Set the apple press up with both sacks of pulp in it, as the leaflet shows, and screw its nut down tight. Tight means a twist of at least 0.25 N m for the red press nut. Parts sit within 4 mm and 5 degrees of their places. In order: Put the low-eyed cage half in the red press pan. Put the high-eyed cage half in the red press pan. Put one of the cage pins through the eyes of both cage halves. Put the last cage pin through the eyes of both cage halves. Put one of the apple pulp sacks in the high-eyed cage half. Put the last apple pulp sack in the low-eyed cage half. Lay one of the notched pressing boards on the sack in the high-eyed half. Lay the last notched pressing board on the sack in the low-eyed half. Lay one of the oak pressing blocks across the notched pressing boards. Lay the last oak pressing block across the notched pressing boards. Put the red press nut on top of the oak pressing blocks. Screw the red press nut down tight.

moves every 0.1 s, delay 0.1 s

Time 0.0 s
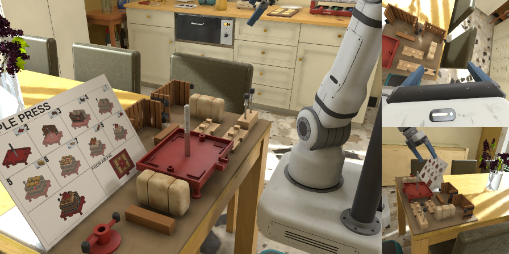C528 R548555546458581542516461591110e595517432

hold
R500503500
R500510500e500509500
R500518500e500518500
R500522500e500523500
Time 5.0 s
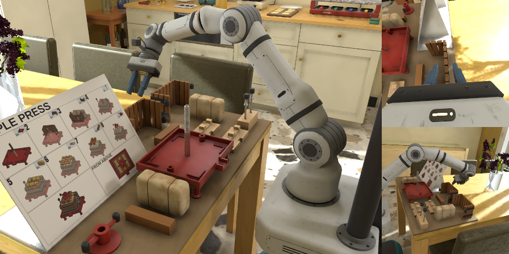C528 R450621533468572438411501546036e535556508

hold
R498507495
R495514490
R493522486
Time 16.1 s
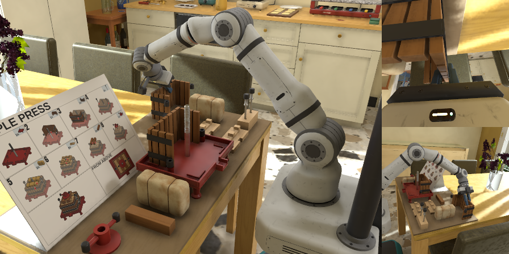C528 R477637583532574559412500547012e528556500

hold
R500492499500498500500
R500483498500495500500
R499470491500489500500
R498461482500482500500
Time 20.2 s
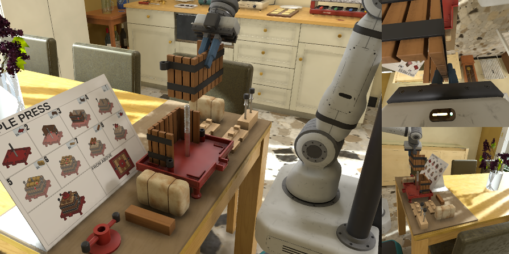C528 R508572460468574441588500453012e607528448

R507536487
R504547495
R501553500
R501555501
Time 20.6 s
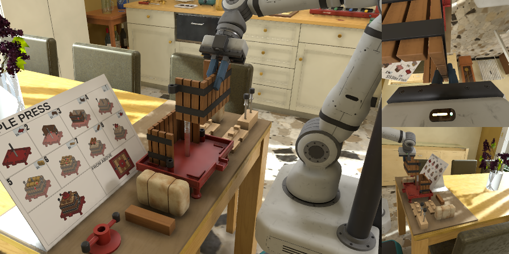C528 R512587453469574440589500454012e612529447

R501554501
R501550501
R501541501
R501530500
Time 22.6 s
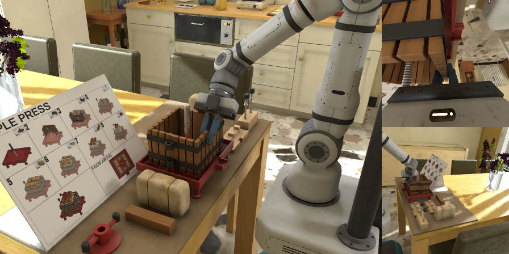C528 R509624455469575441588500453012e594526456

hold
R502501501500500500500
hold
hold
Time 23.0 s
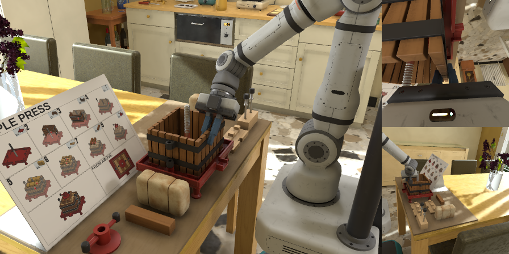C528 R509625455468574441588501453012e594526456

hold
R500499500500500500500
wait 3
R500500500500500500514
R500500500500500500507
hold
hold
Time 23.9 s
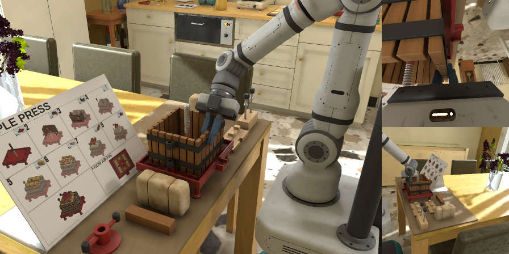C528 R509625455468574441588500453015e594526456

R500497500
R500489500
R501480502502500499500
R502472507505500497500
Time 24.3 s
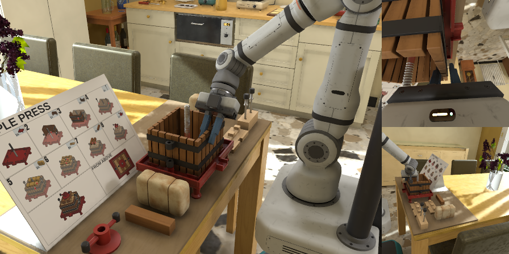C528 R509623455468574441588500453019e596526455

R505471516508500495500
R508479530511500494500
R512489542514500492500
R515496550517500490500
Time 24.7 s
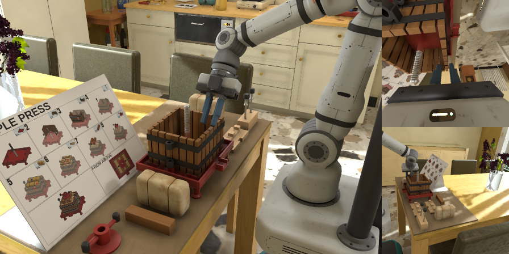C528 R511612462473582450588500453019e602527452

R517501554520499489526
R519502556522499488500
R521502556523500487500
R523502554523500487500
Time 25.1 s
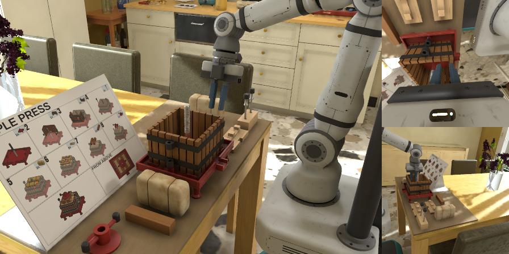C528 R519611484487596474589499454021e600527451

R524501552524499487500
R525500551524499487500
R527499550524499487500
R528499551524499486500
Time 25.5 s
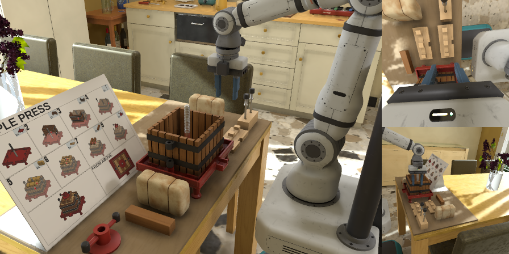C528 R529611507506600507589498454045e599526452

R530498551523499487500
R531498550522499487500
R531498549521499488500
R528498546519499490500
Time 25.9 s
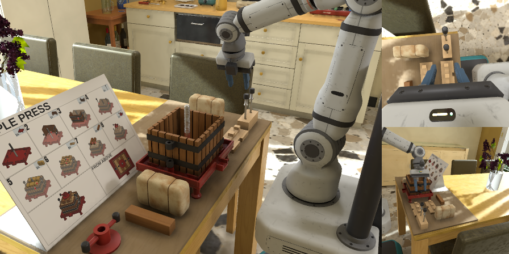C528 R542611528523589539589497454045e597526452

R524499539515499492500
R518501529510499494500
R511503518506499496500
R505502508
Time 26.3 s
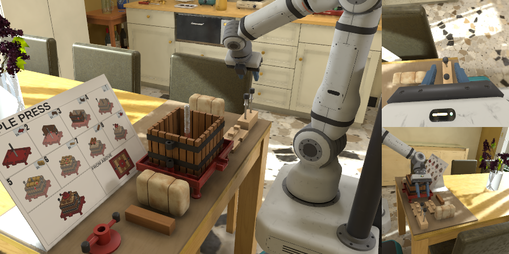C528 R551610544532577556589497454045e594526454

hold
hold
R502509503
R504517507499500500500
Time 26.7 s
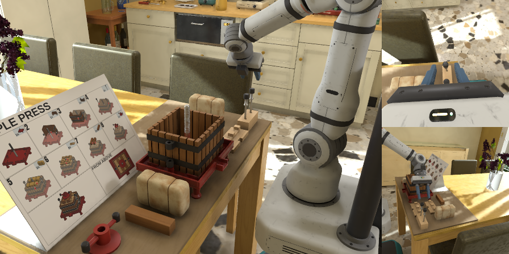C528 R553610547533574559589496454045e593526454

R505525511
R506528512
R505525510
R504519508
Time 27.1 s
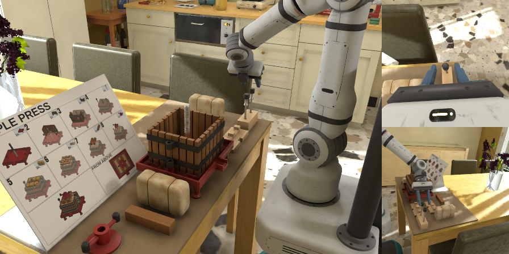C528 R555620551534574558589496454045e588525459

R504514506
R503511504
R501506502
hold
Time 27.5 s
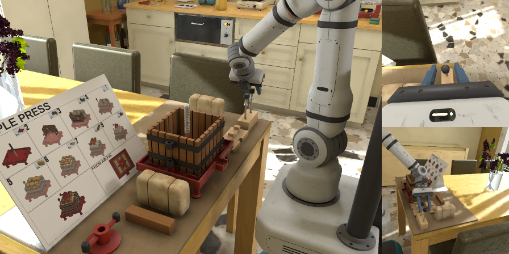C528 R557627554533574558589496454045e584526464

hold
hold
hold
R500500500500500500465
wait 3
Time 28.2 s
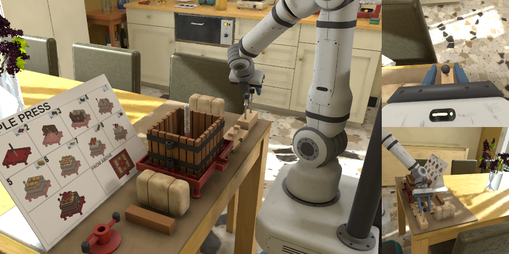C528 R557627554533574558589496454039e584526464

hold
hold
hold
hold
R500494501
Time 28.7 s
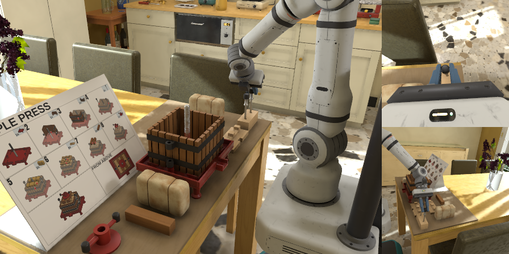C528 R557627554533574558589496454020e584526464

R500485501
R498476500
R494471499
R485470495
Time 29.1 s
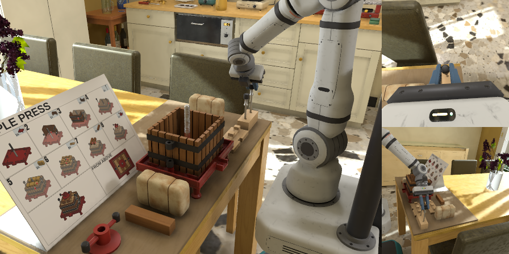C528 R557622554533574558589496454020e586525461

R473475486
R464478477500498500500
R460479470500493500500
R460479465501487501500
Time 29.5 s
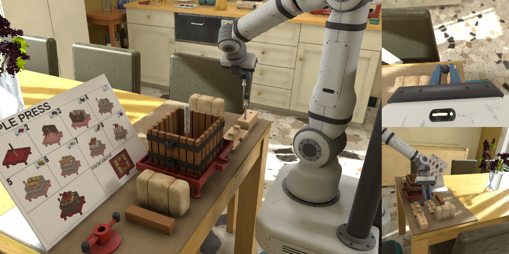C528 R548612550533574558589496455020e589525458

R462479461501482501500
R465479459501478501500
R467480457501477501500
R470480454500478501500
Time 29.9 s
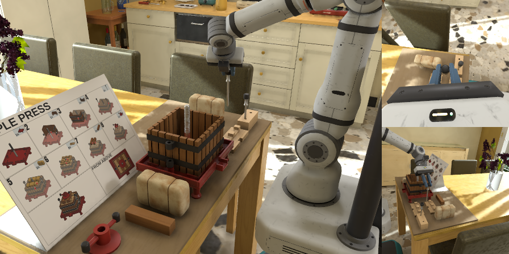C528 R530601533517573566598497478020e598526454

R471480452500478501500
R472480452500479502500
R473480452500481501500
R475482455500484501500
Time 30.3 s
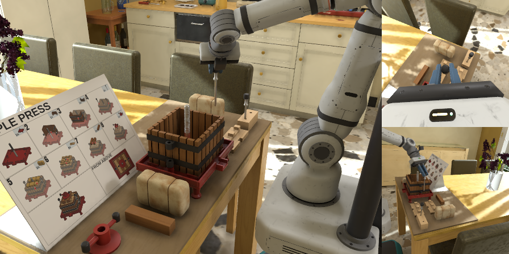C528 R518592513494572569600499510020e610528455

R479485461500487501500
R485492472500491501500
R490502484
R495507493500498500500
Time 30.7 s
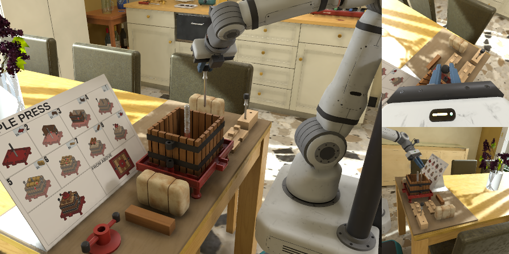C528 R509586496480572567596500528020e612528460

R498505498
hold
hold
R500503501499500500500
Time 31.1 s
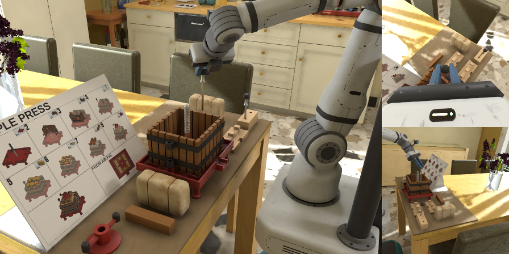C528 R508588495479572566595500530020e611528461

R500506503498500500500
R500509503
R500510501
R500513500
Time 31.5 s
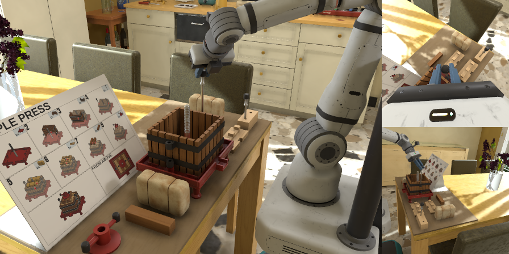C528 R507591495479573565595500530020e610528460

R500517499
R500520500
R500521500
R500521500
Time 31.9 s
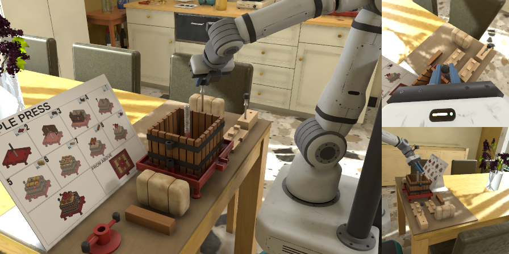C528 R507598495479573565595500530020e609528460

R500522500
R500522500
R500521500
R500519499
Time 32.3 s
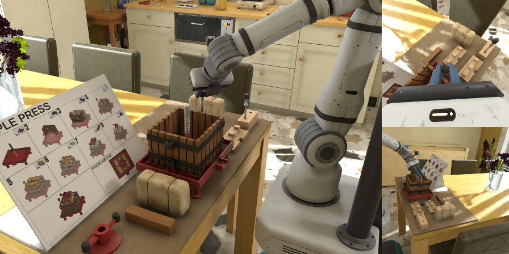C528 R507607496479573565595500530020e605527460

R500516499
R500510500
R500505500
R501502500
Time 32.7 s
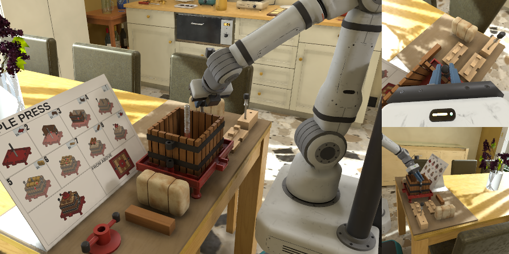C528 R507614495479573565595500530020e601526460

hold
hold
R500500500
hold
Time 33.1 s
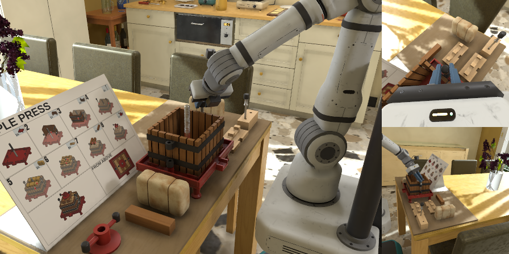C528 R507614495479573565595501530020e601526460

R500500500500500500500
hold
R500500500500500500515
R500500500500500500509
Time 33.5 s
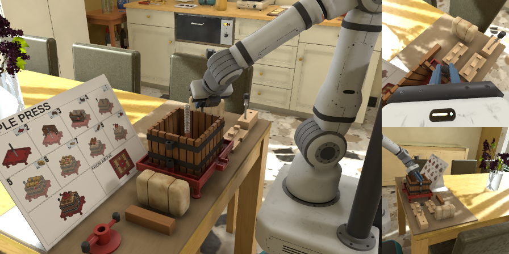C528 R507614495479573565595501530020e601526460

hold
hold
R500496500
R500489500
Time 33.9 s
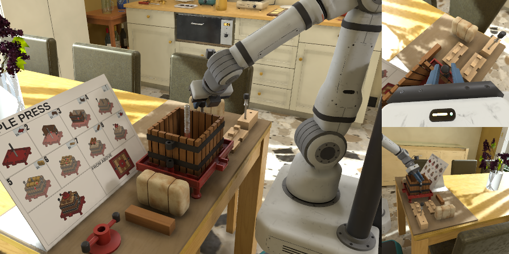C528 R507614495479573565595501530029e601526460

R502483503
R507484508500502500500
R514488515500507500500
R524495525500513499500
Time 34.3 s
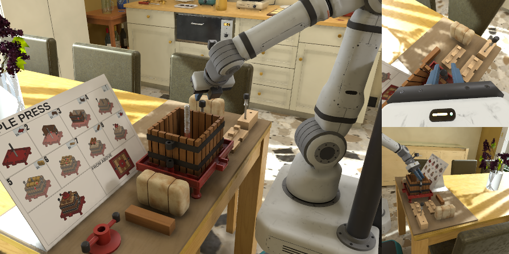C528 R509608497480573566596501529029e605527460

R532501534500519499500
R538503538500524499500
R540503539500526498517
R540502539500527498500
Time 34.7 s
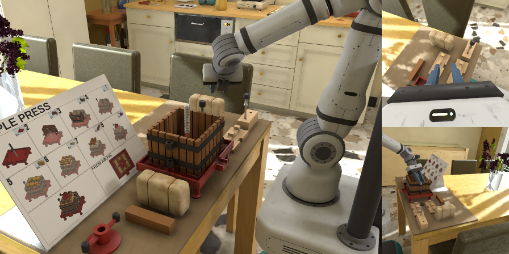C528 R524608512501573568600499499029e607527456

R539502538500527498500
R538503537500525498500
R534503533500520499500
R525504525500513499500
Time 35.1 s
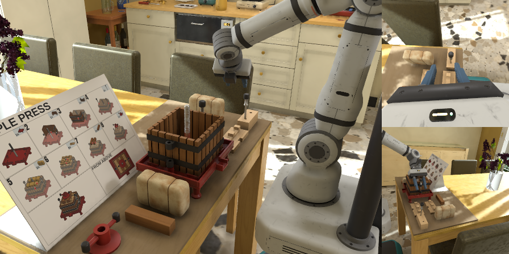C528 R540609528527574562593497463046e600526454

R516503516500507499500
R507502508
R502500502501501500500
hold
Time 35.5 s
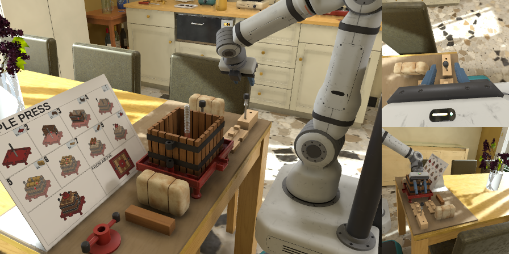C528 R546610533533574559589496454046e596526454

hold
R502508504
R504517508
R506524511499500500500
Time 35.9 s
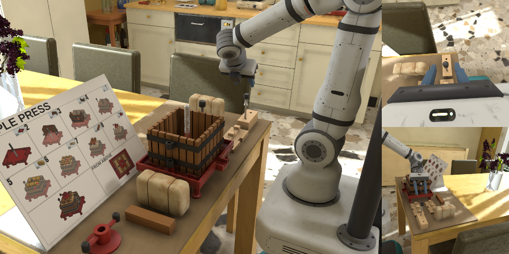C528 R546611534533573559589497454046e596526454

R507527512
R506525511
R504520509
R504514506
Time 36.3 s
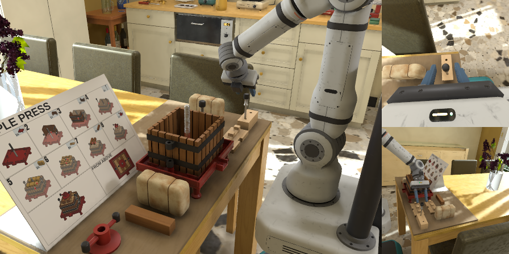C528 R549623539534574558589496454046e589525458

R503511504
R501506502
hold
hold
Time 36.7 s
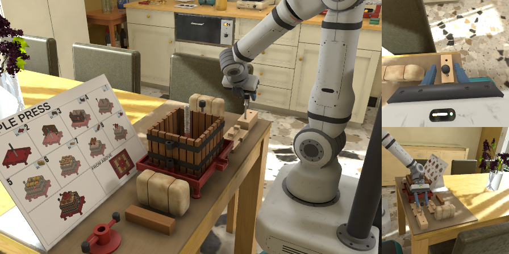C528 R550627541533574559589496454046e586525460

R500500500500500500464
hold
hold
hold
hold
